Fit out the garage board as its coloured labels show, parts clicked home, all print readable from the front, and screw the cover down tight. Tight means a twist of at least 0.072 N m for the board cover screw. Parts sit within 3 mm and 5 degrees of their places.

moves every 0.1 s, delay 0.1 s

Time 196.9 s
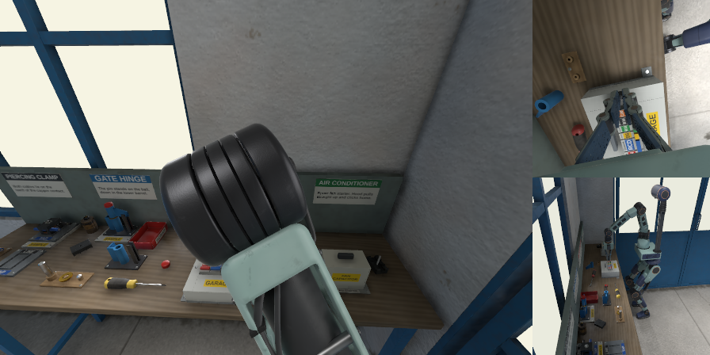C527 R486639358500600500487500401008e493521285

R499501499500540500500e484506495
R500501499500537500500
R500501499500523500500
R500501500500508500510
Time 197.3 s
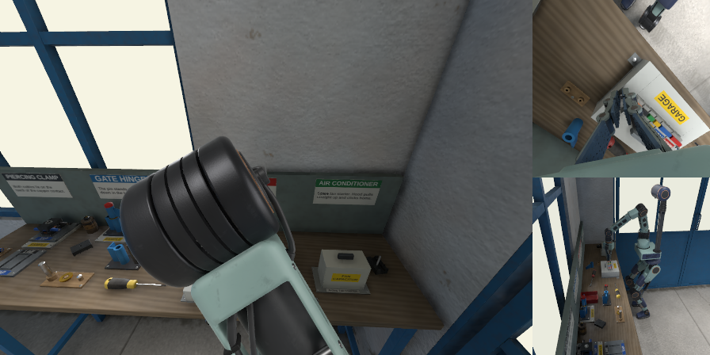C527 R486640358500600501442501418007e488523283

hold
hold
hold
R500501500
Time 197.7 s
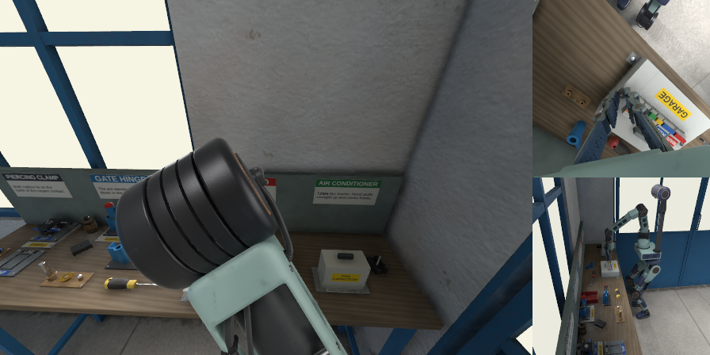C527 R486640358500600501441500419017e488523283

R500496500
R500491500
R500492500
hold
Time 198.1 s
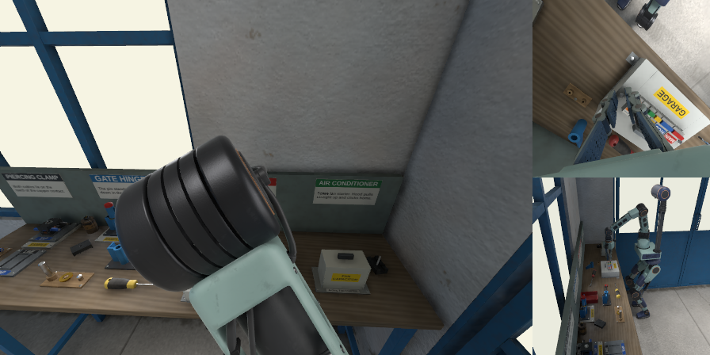C527 R486637358500600501441501419018e489522282

R500500500
hold
R500498500500499500500
R500489500500490500500
R499480500500479500500
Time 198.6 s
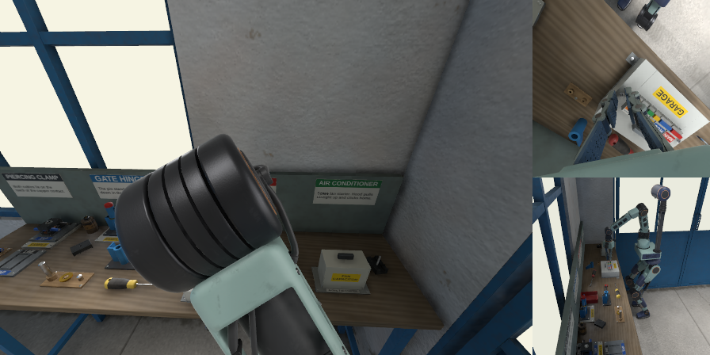C528 R486635358500600501446501416018e490521281

R498479500500469500500
R496482500500461499482
R493485501500459499500
R492486500499459500500
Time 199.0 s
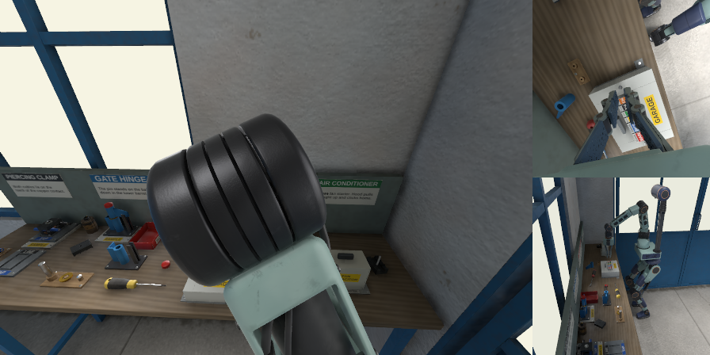C527 R484627358501600501497501400004e497517280

R489487501499459500500
R488489501500459500500
R485491501500459500500
R485494501500459500500e501501502
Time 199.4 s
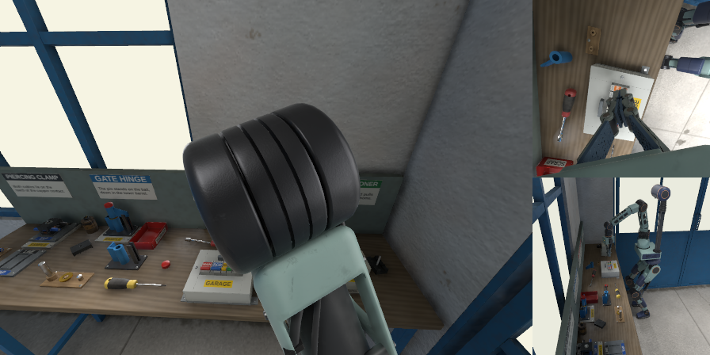C527 R479622358500600500549500413000e501516280

R484495501500458500500e499502502
R483496500500458500500
R483497501500459500500
R484499501500460500500
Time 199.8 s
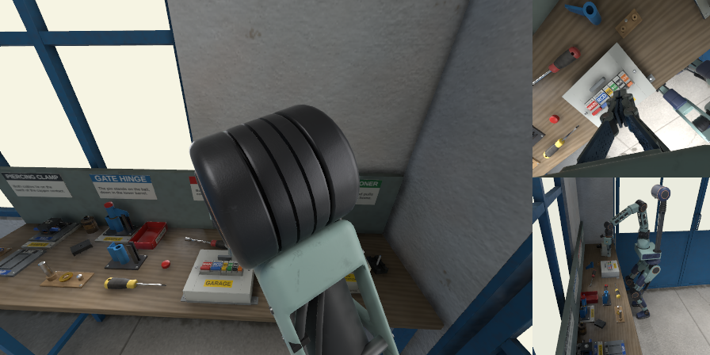C527 R472620358501600501591500459000e501516281

R484499501500459500500
R483499501500458500500
R483500501499459500500
R483500501499459500500
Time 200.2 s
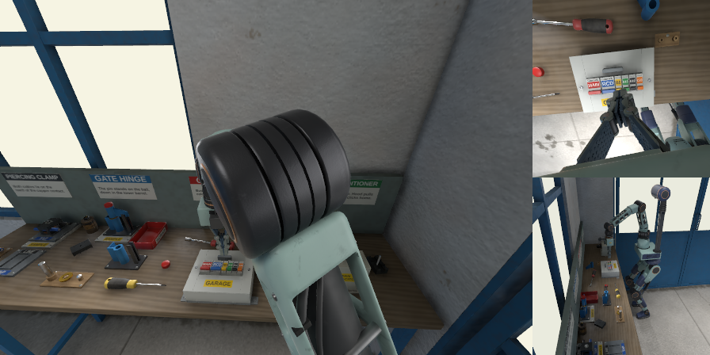C527 R464619359501600500596499527000e501517285

R483500501500459501500
R483500501500459501500
R483501501500459500500
R483501501500459500500e495504506
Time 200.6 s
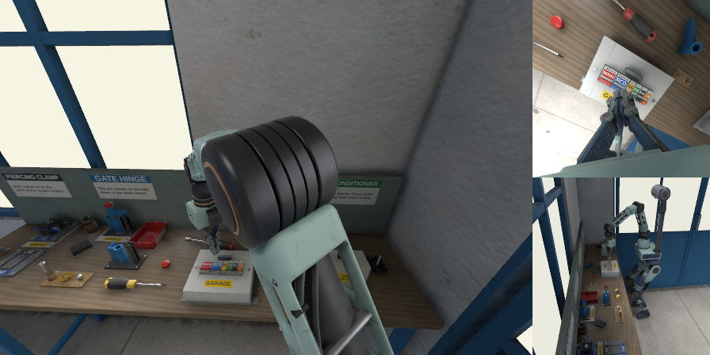C527 R456620359500600500562500578000e500519289

R483502501500458500500e495504506
R483503500500458500500e497505507
R484504501500459500500e498506508
R484505501500459500500e497506509
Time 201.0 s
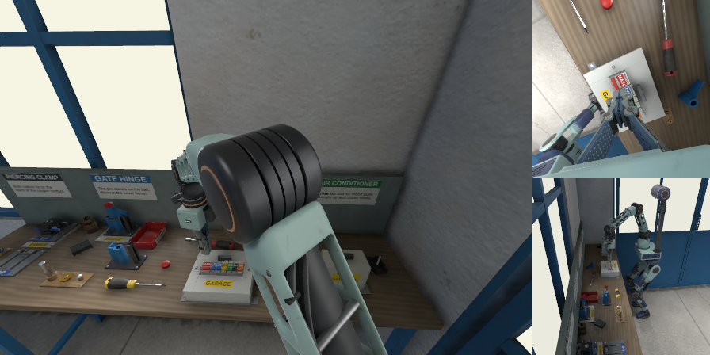C527 R449621359501600500504500600000e498521292

R485507501500458501500e497506510
R486509501500458501500
R488511501500459500500
R489512501500459500500
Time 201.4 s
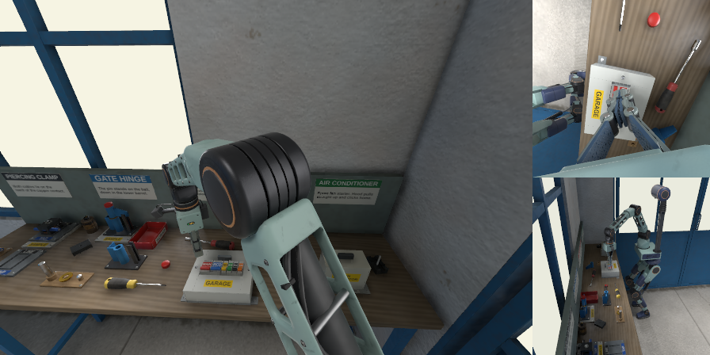C527 R443624360500600500445500583000e497524296

R491514501500459500500
R493515500500459500500
R496515500500460500500
R498514500500463500500
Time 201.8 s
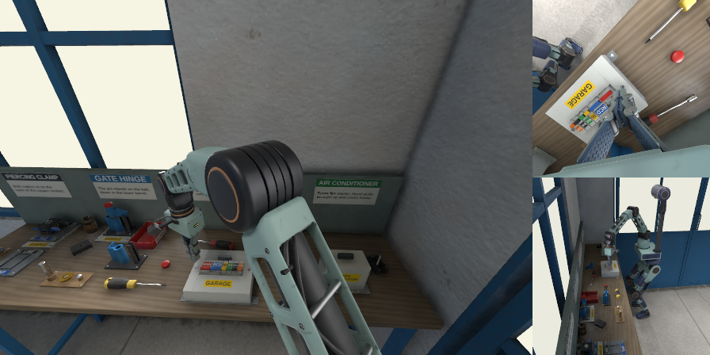C527 R440630360500600500410500543000e497526300

R499510500500478500500
R500506500500493501500
hold
R501500500500500500500
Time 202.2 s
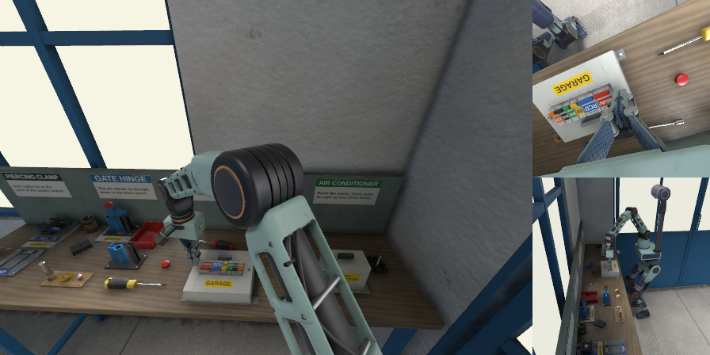C527 R440634360500600500401500517000e498528303

hold
hold
R498502501500484500500
R497504501500467500500
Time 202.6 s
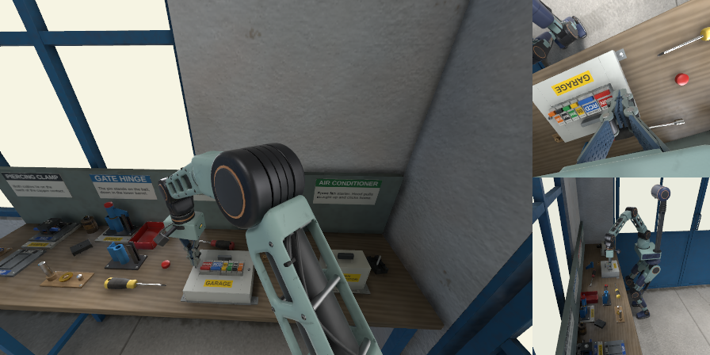C527 R440634360500600500401500514000e498528303

R498504501500461500500e503503506
R499501500500460500500e504502505
R500500499500460500500
R500502500499463500500
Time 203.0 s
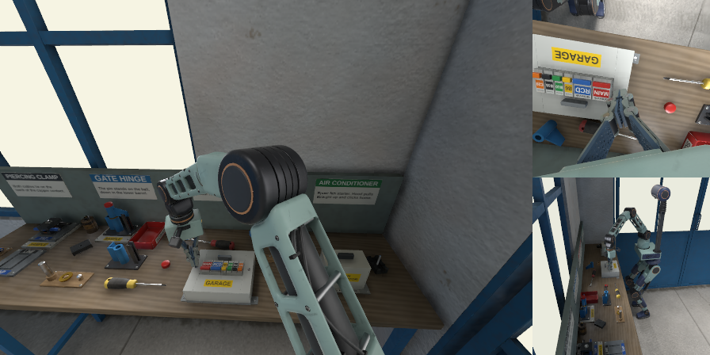C527 R439635360500600500410500456000e499529306

R500508500499477500500e507505512
R500514500500496500500e503505510
R500512500501524500500
R500506500501548500500
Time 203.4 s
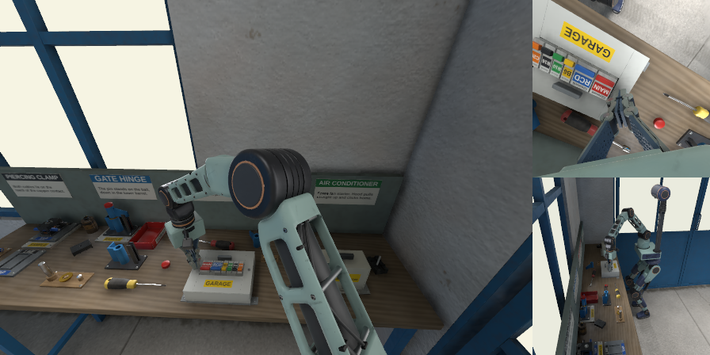C527 R439638360500600500422500438000e501531310

R499506500500559500500
R499505500500560500500
R499505500500561500500
R498505500500560500500
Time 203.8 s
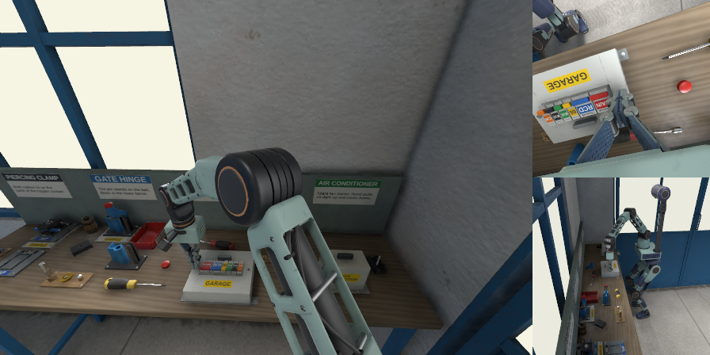C527 R439639361500600500404500528000e497530306

R498505500500561500500e485500488
R497505500501561500500
R497505500501561500500
R497505500501561501500
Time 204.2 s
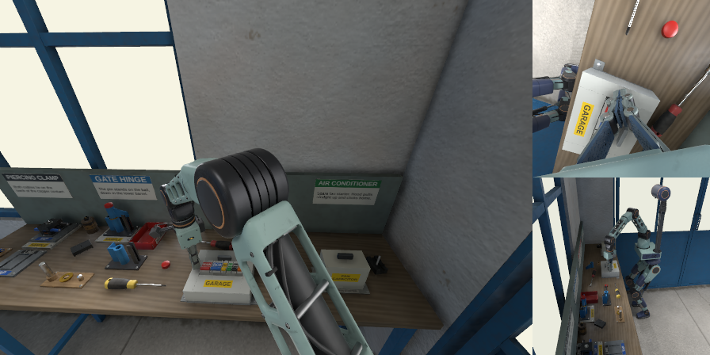C527 R439639360501600500462500593000e491530301

R497505501501561501500
R497505501500561500500
R497505501500560500500e485505490
R497505501500561500500e485504488
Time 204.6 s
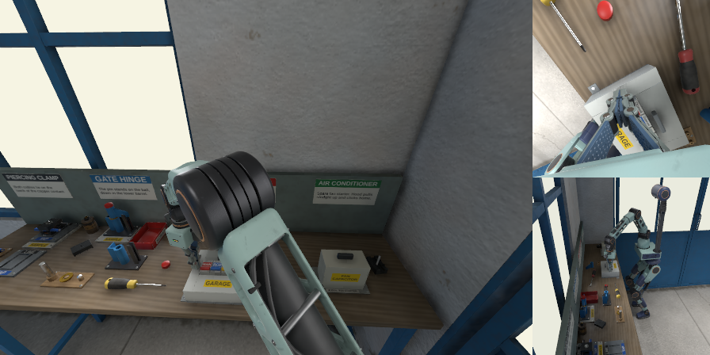C527 R439639360501600499539500592000e488530298

R497505501501561500500e486504488
R498504501501561500500e487504489
R498504501501561500500e487505489
R499504501500560501500e486506490
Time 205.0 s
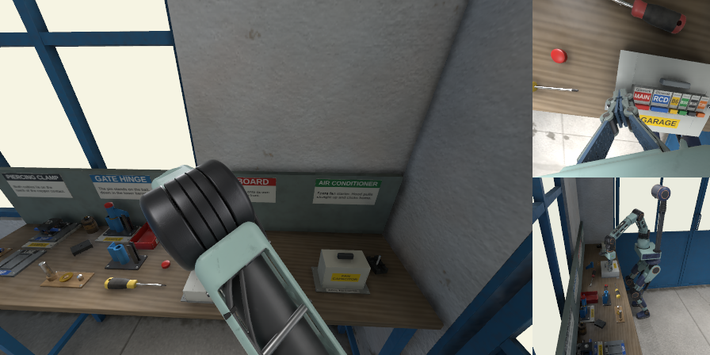C527 R439639360501600500599499516000e481532292

R498504501500561501500
R498504501500561500500
R498504501501561499500
R498504501501561500500
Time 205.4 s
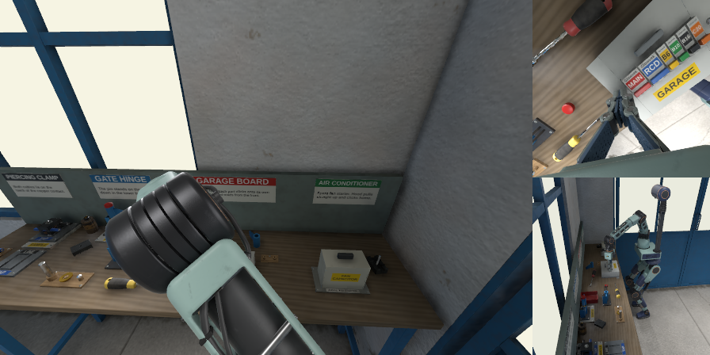C527 R439639360500600499581499442000e477534289

R498504500501561500500
R498504500500561500500
R497504500500560500500e484512489
R497504501500561500500e483513488
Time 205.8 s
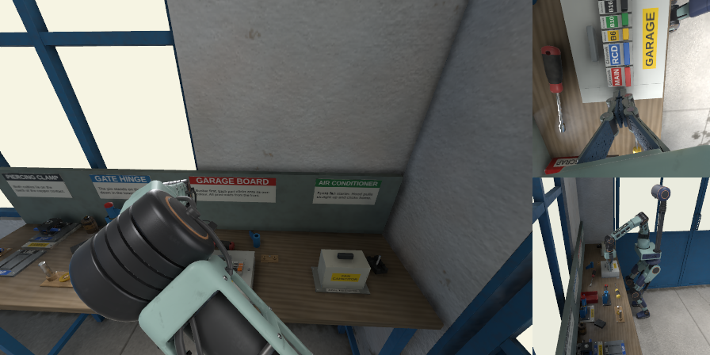C527 R439639360500600499493499400000e470538284

R497504501501561500500e482515488
R497503501501556500500e483515488
R497503501501535500500
R498503500500514500500
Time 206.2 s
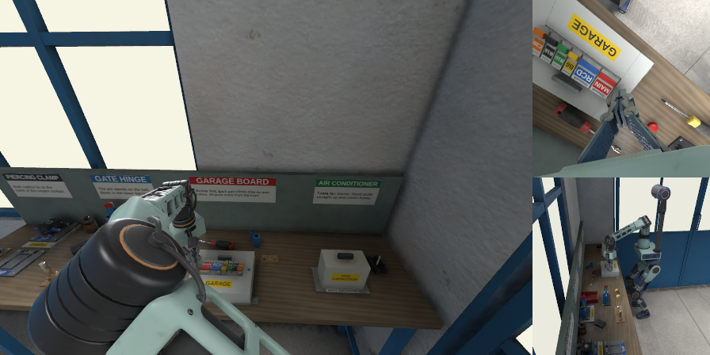C527 R439639360501600500428500431000e464543280

hold
hold
R498497500
R499492500500496501500
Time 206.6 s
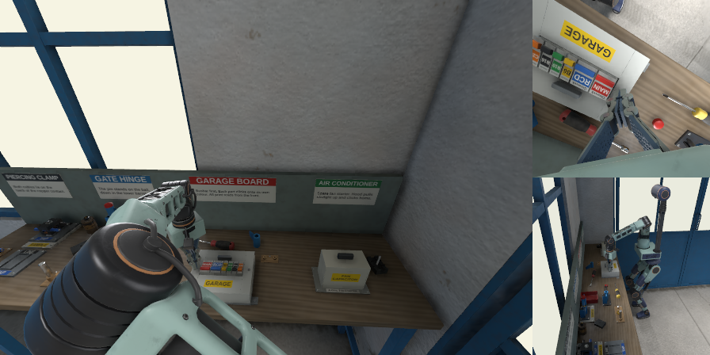C527 R439639360501600500426500433000e464543280

R500492500500475501500
R500496500500453500500
R499500501500443500500e511491507
R500500501501441500500
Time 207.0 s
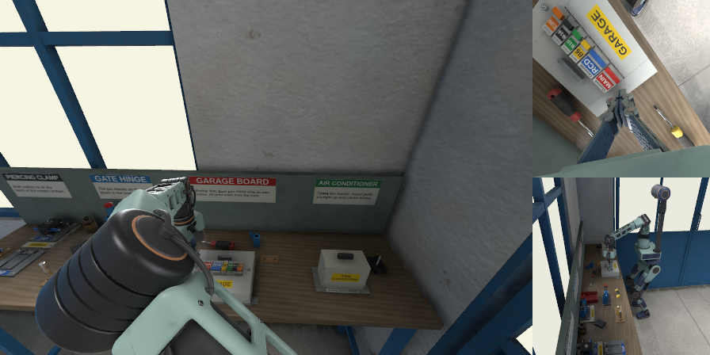C527 R439637360500600500475500403000e468539282

R500500500500440500500
R500500500500441500500
R500500500500440500500
R500500500500440500500e512493508
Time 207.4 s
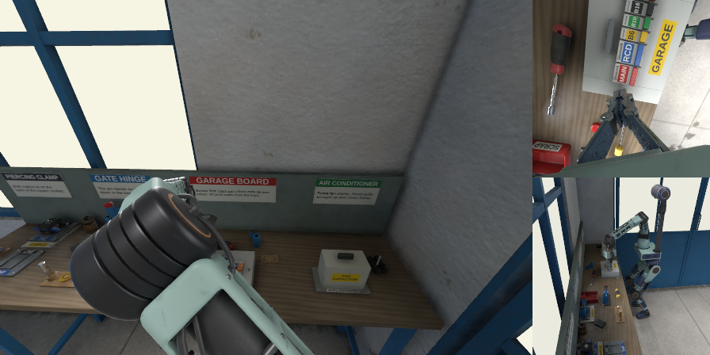C527 R439637360500600500560500420000e474535286

R500500500500440500500
R500501500500441500500
R501500500499440500500
R500500500499440500500
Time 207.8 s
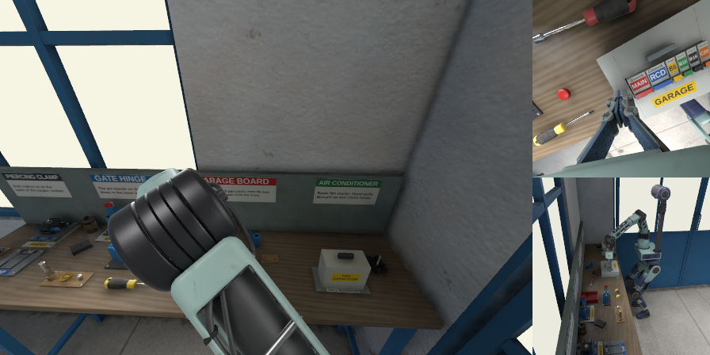C527 R439637360500600500599500487000e478532289

R500500500500441500500e510496508
R500500500500441500500
R500500500500440500500
R500500501500441500500
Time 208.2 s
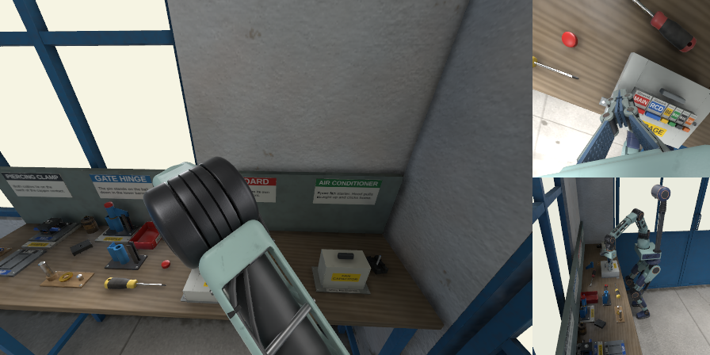C527 R439637360500600500564500577000e485530294

R501500500500440500500
R500500500500441500500e509498508
R500500500499440500500
R499501499499440499500
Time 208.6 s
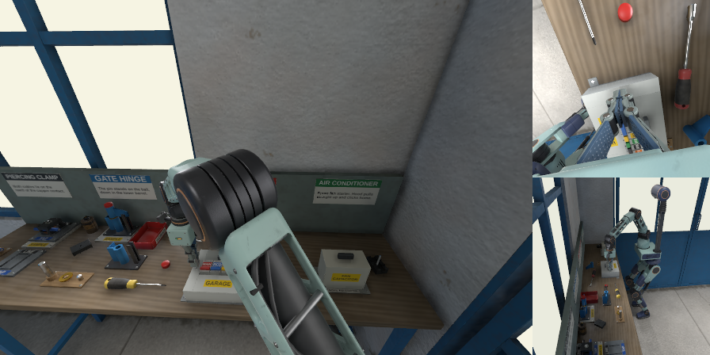C527 R439636360500600500491500600000e489529297

R501501500500441500500
R500500500500441500500
R500500500500441500500
R500501500499441500500
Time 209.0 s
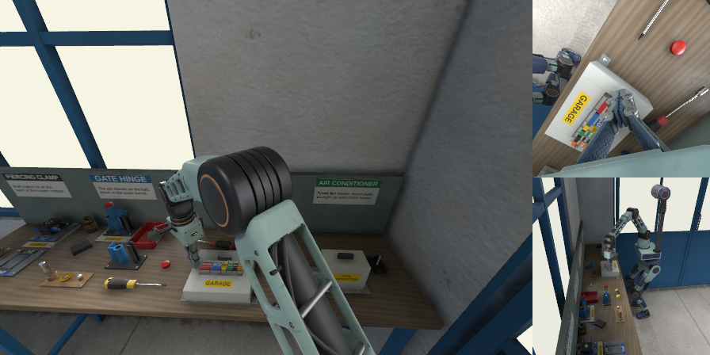C527 R439636360500600500417500555000e494529302

R500501500499440500500e509501508
R500500500500441500500
R500500499500440500500
R501501500499445500500
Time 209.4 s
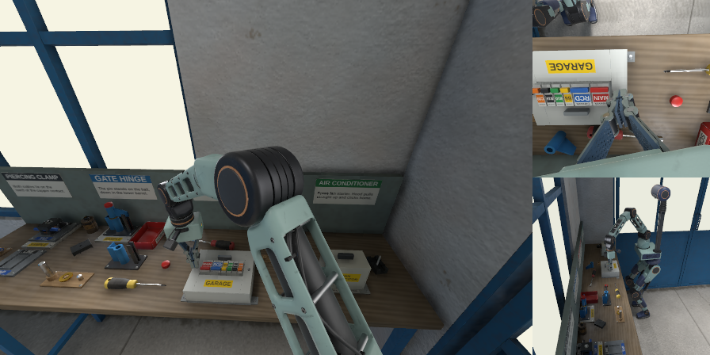C527 R439637360500600500409500459000e499530307

R500505501499465500500e509505512
R499509500500492500500e505505509
R500508500500523500500e497502501
R500506500500548500500
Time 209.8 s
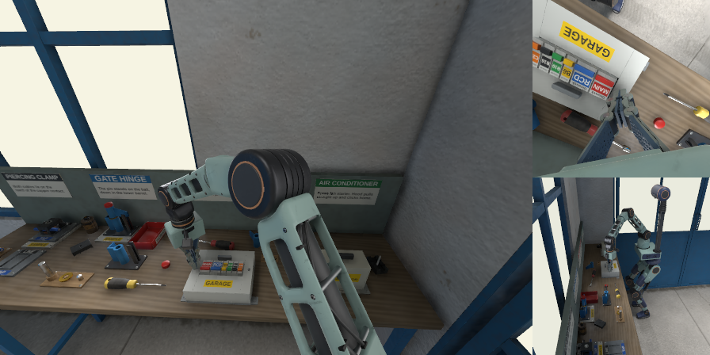C527 R439639361500600500417500445000e501531310

R500506499500558500500
R500506499501561500500
R499505499500561500500
R499505499500560500500
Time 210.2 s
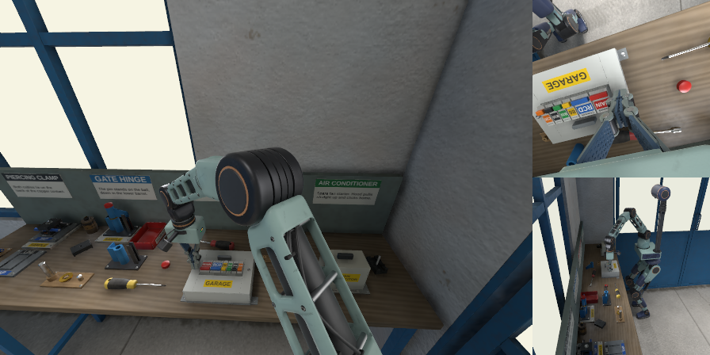C527 R439639361500600500404500528000e497530306

R498505499500561500500
R497505499500562500500e484501488
R497505500500561500500
R497505500501560500500
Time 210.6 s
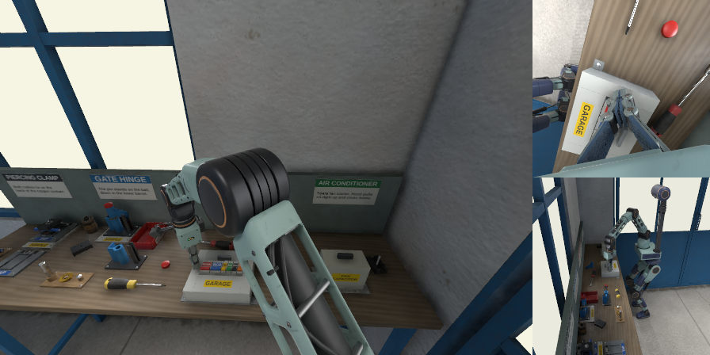C527 R439639361500600500452500588000e493530302

R497505500501561500500
R497505500500561501500
R497505500500561501500
R497505501500561500500e485504489
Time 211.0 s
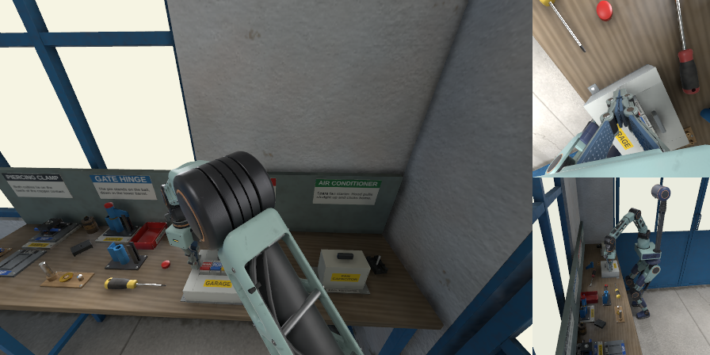C527 R439639360500600500539500592000e488530298

R498505501500560500500e484505488
R498505501501560500500
R498505501501561500500
R498504501500561500500
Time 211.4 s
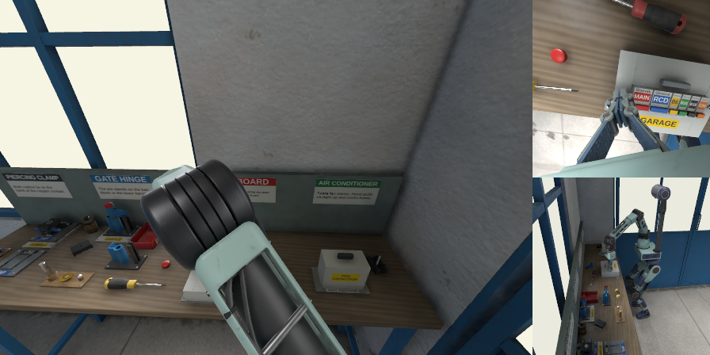C527 R439639360500600500596500527000e482531294

R498504501500562500500
R498504501501562500500
R498504500501561500500e484508487
R498504500501561500500
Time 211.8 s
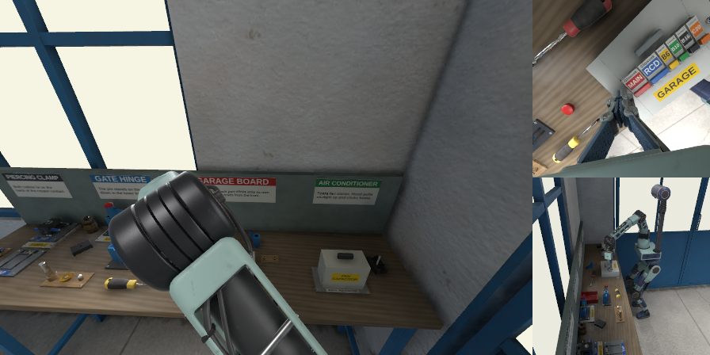C527 R439639360500600500574500432000e476534288

R498504500500560500500
R498504500500560500500
R498504500501561500500
R497504500501561500500e484512488
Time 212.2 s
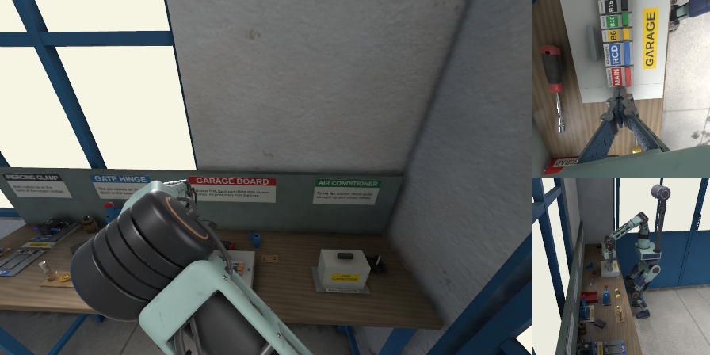C527 R439639360501600500494500400000e470538284

R497504500500561500500e481516488
R497503501500556500500e482517489
R497503501501535500500
R498503500501514500500
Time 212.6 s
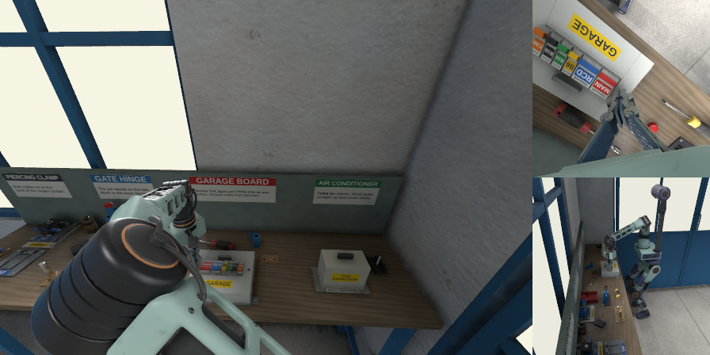C527 R439639360501600500428500431000e464543281

R498503500
hold
hold
R498497500
R498493500500496501500
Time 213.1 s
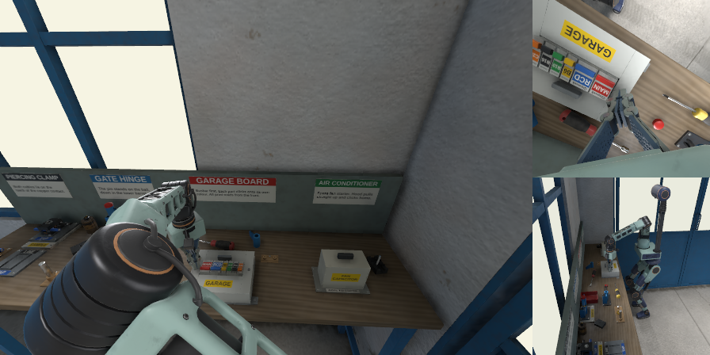C527 R439639360501600500426501432000e464543280

R499492500500476501500
R500496500500453500500
R500499501500442500500
R500500501500441500500e511491508
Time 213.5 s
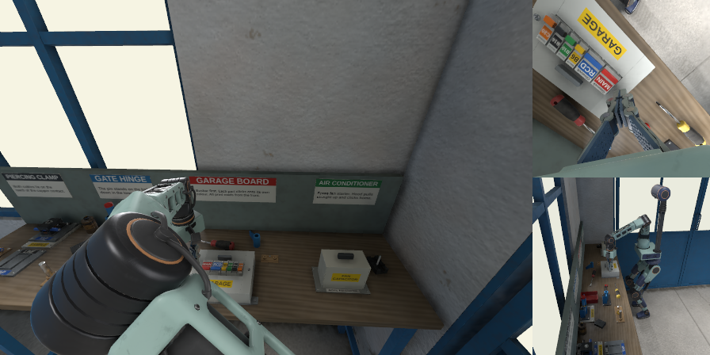C527 R439637360500600500465500406000e469539282

R500500500500440500500
R500500500500441500500
R501500500500441500500
R500500500500440500500
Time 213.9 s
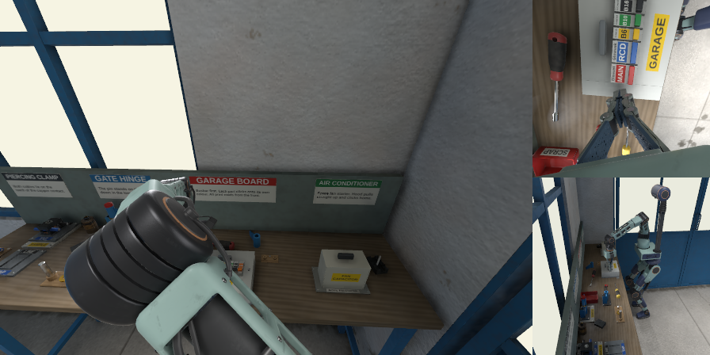C527 R439637360501600500541500409000e473536285

R500500500500441500500e511494508
R500500500500440500500
R500500500499440500500
R500500500499440500500
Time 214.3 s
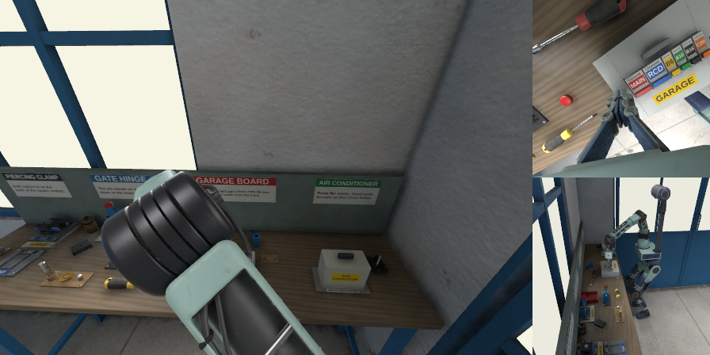C527 R439637360500600500599500487000e480532290

R500501500500441500500
R500500500500440500500
R500500500500440500500e510497508
R500500500499441500500
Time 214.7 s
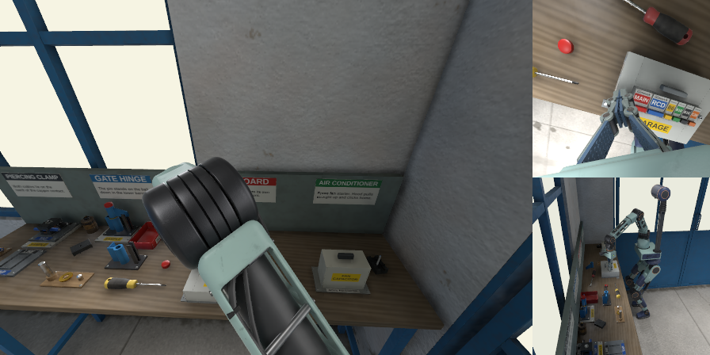C527 R439637360500600500572500569000e485530294

R500500499499441500500
R501500501500441500500
R500501500500440500500
R500501500500440500500
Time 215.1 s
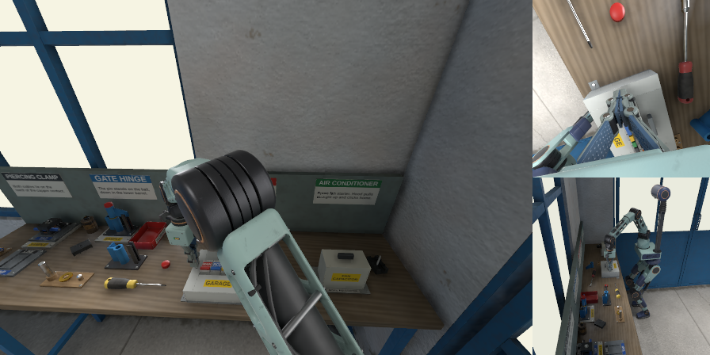C527 R439637360500600500502500600000e489529297

R500500500500440500500e509499508
R500500500499440500500
R500500499499440500500
R501501500500440500500
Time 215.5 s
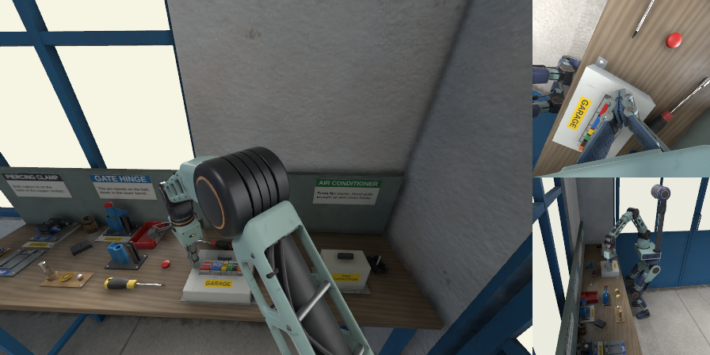C527 R439637360500600500416500555000e495529303

R500500500500441500500
R499500500500441500500
R500501501500441500500e508502509
R501501500499445500500
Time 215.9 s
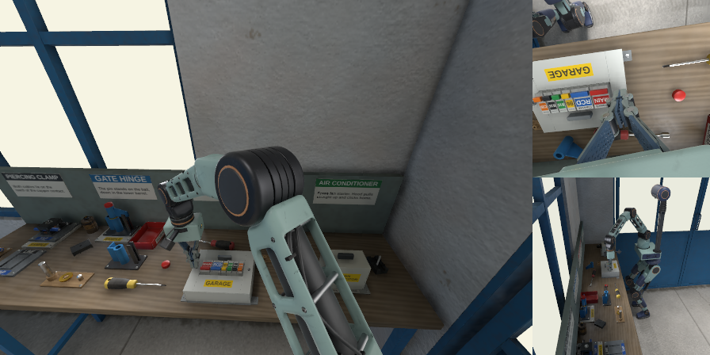C527 R439637360500600500402500480000e499530306

R500505500500465500500e509505511
R500509500500492500500e505505509
R500508500500523500500
R500506500500548500500
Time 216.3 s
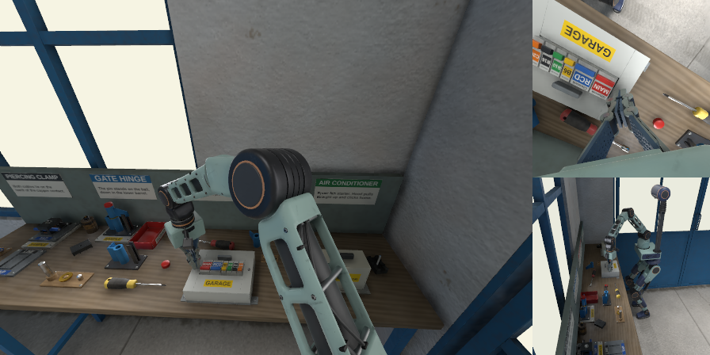C527 R439639360500600500422500438000e501531310

R499506499500559500500
R499506499500561500500
R498506499500562500500
R498506499500562500500
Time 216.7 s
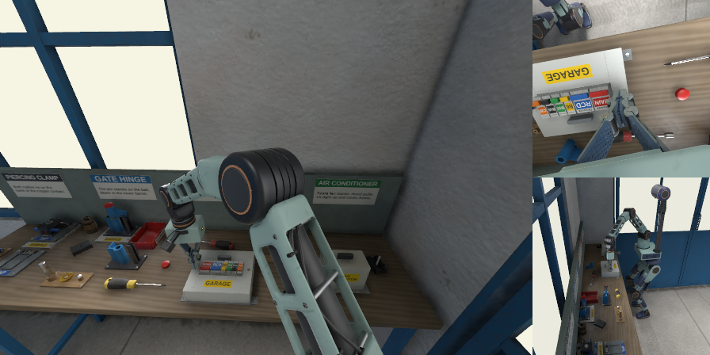C527 R439639361500600500402500518000e497530306

R498505500500561500500
R497505500501561500500e485500488
R497505500501560500500e484501487
R497505500501561501500e485502488
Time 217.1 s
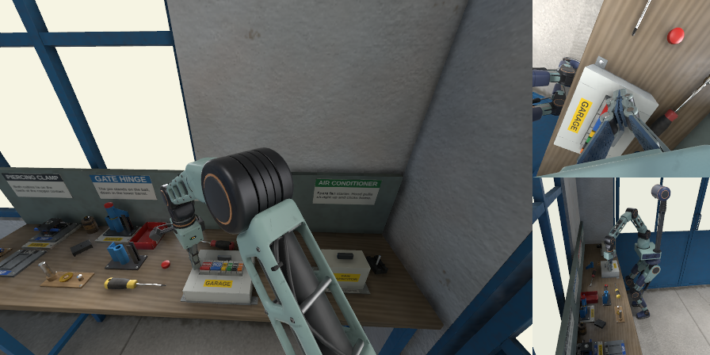C527 R439639360500600500452500588000e491530301

R497505500500561501500
R497505501500561500500
R497505501500561500500
R498505501501561500500
